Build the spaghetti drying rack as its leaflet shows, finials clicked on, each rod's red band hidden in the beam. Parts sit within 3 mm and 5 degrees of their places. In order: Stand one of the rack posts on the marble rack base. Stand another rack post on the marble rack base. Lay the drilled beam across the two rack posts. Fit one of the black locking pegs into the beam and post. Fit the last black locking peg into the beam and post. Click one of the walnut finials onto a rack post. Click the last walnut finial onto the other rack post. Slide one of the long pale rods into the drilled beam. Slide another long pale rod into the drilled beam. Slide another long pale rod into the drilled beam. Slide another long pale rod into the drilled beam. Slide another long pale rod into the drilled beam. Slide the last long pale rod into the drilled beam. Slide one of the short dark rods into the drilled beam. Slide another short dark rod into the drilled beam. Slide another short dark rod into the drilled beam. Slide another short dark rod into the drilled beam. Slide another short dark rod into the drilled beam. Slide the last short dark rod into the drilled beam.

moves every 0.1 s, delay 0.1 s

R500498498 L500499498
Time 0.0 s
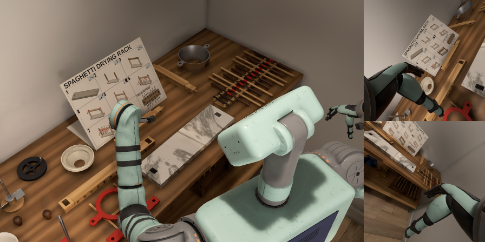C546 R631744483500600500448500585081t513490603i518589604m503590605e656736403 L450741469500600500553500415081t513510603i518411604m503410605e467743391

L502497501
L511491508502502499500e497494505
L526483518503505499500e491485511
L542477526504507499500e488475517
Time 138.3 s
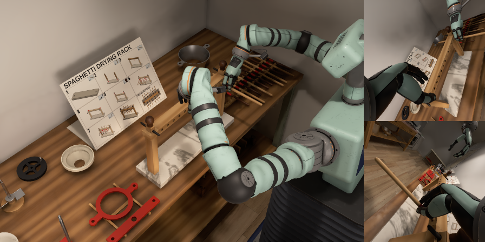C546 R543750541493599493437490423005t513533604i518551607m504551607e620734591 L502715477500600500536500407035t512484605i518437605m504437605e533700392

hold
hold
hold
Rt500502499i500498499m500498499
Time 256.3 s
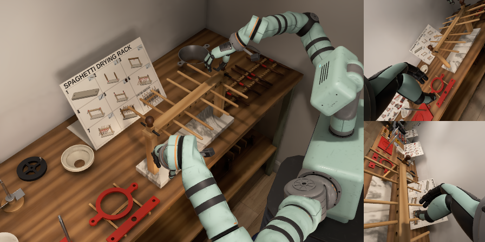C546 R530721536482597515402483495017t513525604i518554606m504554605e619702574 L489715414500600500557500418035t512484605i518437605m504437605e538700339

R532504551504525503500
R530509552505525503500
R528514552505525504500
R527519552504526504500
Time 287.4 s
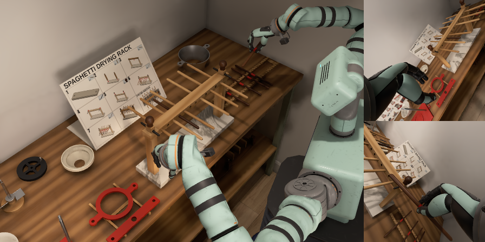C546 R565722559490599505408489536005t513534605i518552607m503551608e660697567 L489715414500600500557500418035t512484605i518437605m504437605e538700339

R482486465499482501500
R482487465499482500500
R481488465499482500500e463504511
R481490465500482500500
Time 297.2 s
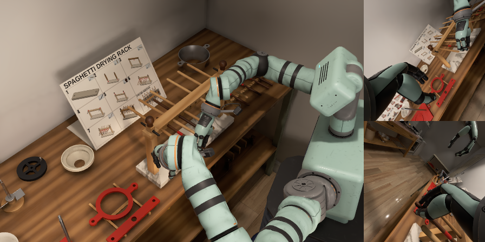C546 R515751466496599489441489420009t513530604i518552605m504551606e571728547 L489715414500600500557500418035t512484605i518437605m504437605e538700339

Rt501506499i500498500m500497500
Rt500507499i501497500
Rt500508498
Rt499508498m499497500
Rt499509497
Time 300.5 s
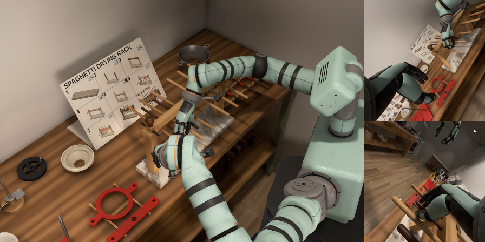C546 R501750478499599487442489419018t513525605i518556606m503555606e570729546 L489715414500600500557500418035t512484605i518437605m504437605e538700339

R501482500
R503474501i500499500m500499500
R505469503
R509472508500499500500
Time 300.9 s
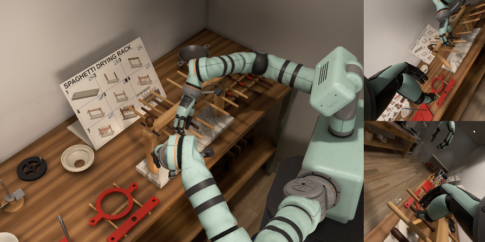C546 R501740479499599487442489420017t513525605i518554605m503554605e569723546 L488715414500600500557500418035t512484605i518437605m504437605e538700339

R515480514
R523488522500499501500
R531496531501498501500
R538503538
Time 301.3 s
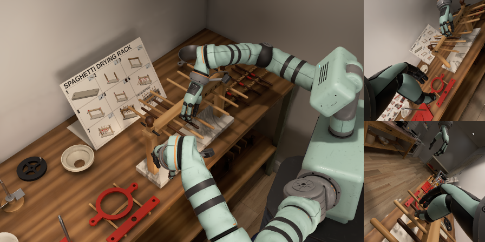C546 R510735488497599488443488418017t513525605i518554605m503554605e577721555 L488715414500600500557500418035t512484605i518437605m504437605e538700339

R543506542500498500500
R545506543500497500500
R545506544501497499500
R543505542501498499500
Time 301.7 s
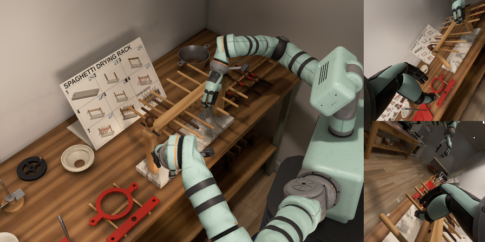C546 R528738507497599488446488417017t513525605i518554605m503554605e596725570 L489715414500600500557500418035t512484605i518437605m504437605e538700339

R538502537501498499500
R530500528
R521499519500498499500
R512499512
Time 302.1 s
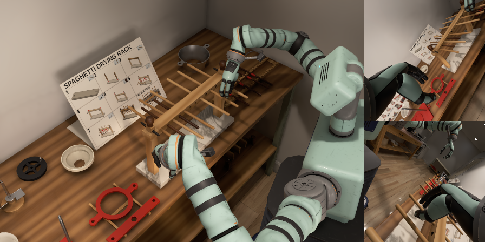C546 R541739520497599489448489415017t513525605i518554605m503554605e613725576 L489715414500600500557500418035t512484605i518437605m504437605e538700339

R505499505
hold
hold
hold
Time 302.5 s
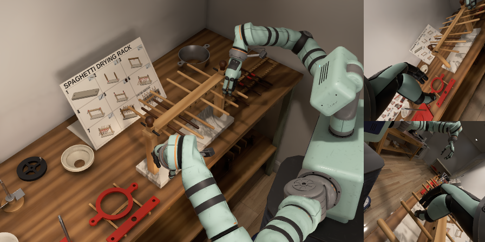C546 R542739521498599489448489415017t513525605i518554605m503554605e614725576 L489715414500600500557500418035t512484605i518437605m504437605e538700339

B500500499
B503493490
B509482473
B514471457
B517464446
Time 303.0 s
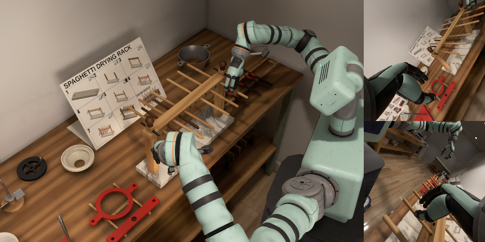C546 R547738529497599490444490418017t513525605i518554605m503554605e625725585 L487715425500600501552501415035t512484605i518437605m504437605e530701354

B518461442
B517463445
R503496494501500501500 B513471456
B508482473
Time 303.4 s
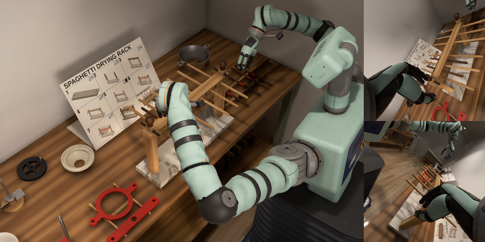C546 R563739562495599489431488429017t513525605i518554605m503554605e648724599 L488715470500600499537499407035t512484605i518437605m504437605e519700386

hold
hold
hold
hold
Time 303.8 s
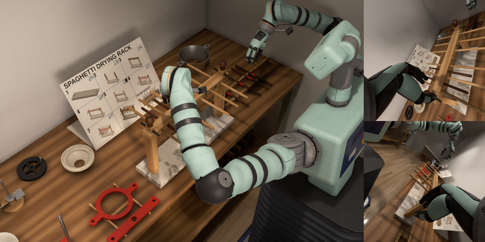C546 R568738565494599490429489431017t513525605i518554605m503554605e651724601 L489714475500600500534500406035t512484605i518437605m504437605e519700389

hold
hold
hold
R501498498
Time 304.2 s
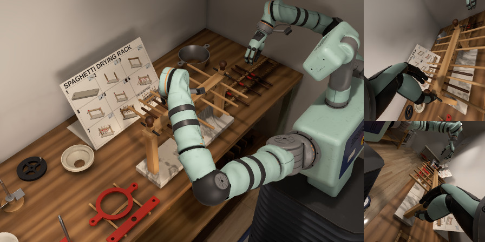C546 R567739566494599490429489431017t513525605i518554605m503554605e651725601 L489715476500600500534500406035t512484605i518437605m504437605e518700390

hold
hold
R502506510
R503515521
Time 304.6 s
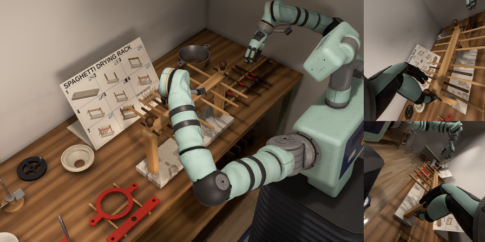C546 R567739566494599490429489431017t513525605i518554605m503554605e651725601 L489715475500600500534500406035t512484605i518437605m504437605e518700390

R502523534500499500500
R501529545501498501500
R503533550
R505535550501499500500
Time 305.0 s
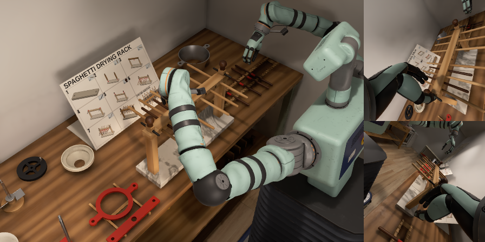C546 R567750582494599490430488429017t513525605i518554605m503554605e654732600 L489715475500600500534500406035t512484605i518437605m504437605e518700390

R509537548502499500500
R513539546502499500500
R517542543502499500500
R520543540502499500500
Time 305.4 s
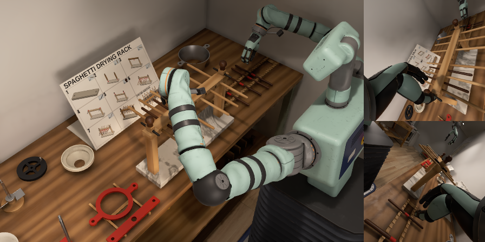C546 R571768603494599490431489428017t513525605i518554605m503554605e654740599 L489715475500600500534500406035t512484605i518437605m504437605e518700390

R522544538502498501500
R523545535
R521542529501499500500
R517536524
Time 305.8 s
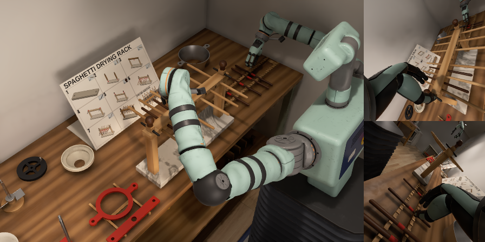C546 R580788620493599491433488427017t513525605i518554605m503554605e653748597 L489715475500600500534500406035t512484605i518437605m504437605e518700390

R512527516
R507518507
R503508502
hold
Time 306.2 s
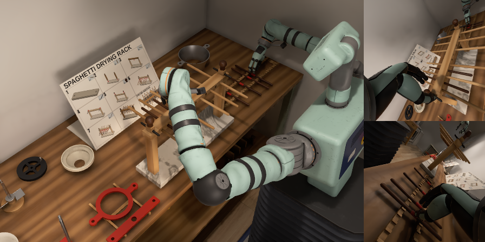C546 R584799626493599491433489426017t513525605i518554605m503554605e650751596 L489715475500600500534500406035t512484605i518437605m504437605e518700390

R501498499501500500500
hold
hold
R500505500
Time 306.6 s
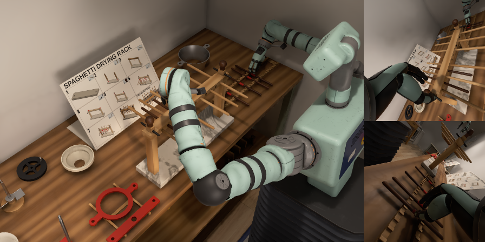C546 R584799626493599492433489426017t513525605i518554605m503554605e650751596 L489715475500600500534500406035t512484605i518437605m504437605e518700390

R500512501
R500513501
R501510500
R501505499
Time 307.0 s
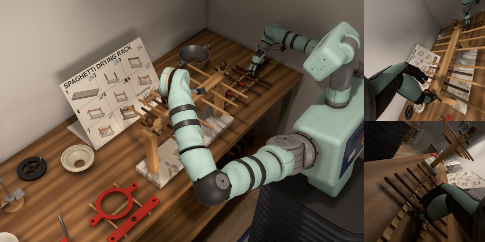C546 R584804627493599492433489426017t513525605i518554605m503554605e648753595 L489715475500600500534500406035t512484605i518437605m504437605e518700390

hold
hold
hold
Rt500505500i500497500m500497500
hold
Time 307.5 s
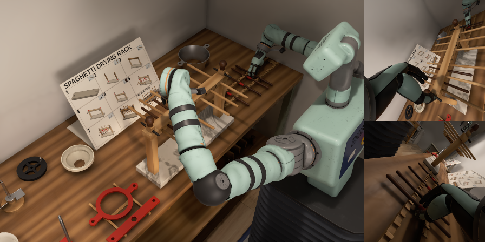C546 R584805626493599492433489426017t513525605i518554605m503554606e648754595 L489715475500600500534500406035t512484605i518437605m504437605e518700390

Rt500506499m500497500
Rt501507499i500497500m500497500
Rt501507499m500497500
Rt500506499i500497500m500497500
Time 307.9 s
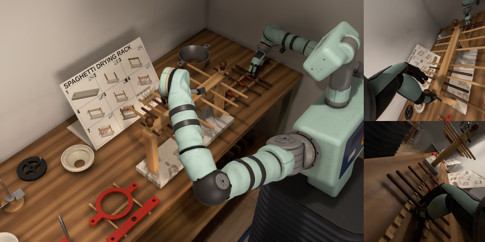C546 R584805626493599492433489426007t513531604i518551606m503551606e648754595 L489715475500600500534500406035t512484605i518437605m504437605e518700390

Rt500508498m501497500
Rt500509498m501496500
Rt500509497i501497500m501496499
Rt499510497
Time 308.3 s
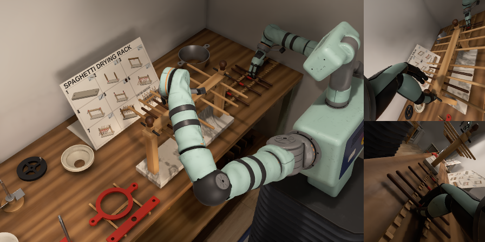C546 R584805627493599492433489426006t513532605i518551606m504550607e648753595 L489715475500600500534500406035t512484605i518437605m504437605e518700390

hold
Rt499510496
R501497499
R501489499
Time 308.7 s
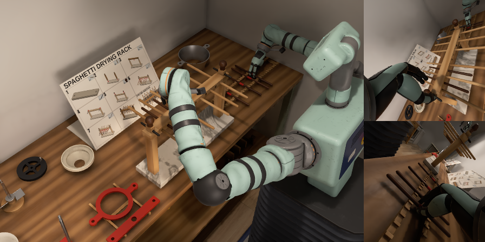C546 R584805626493599492433489426005t513533605i519551607m504551607e648753595 L489715475500600500534500406035t512484605i518437605m504437605e518700390

R500479498
R499470495500499500500
R498463491
R495460485
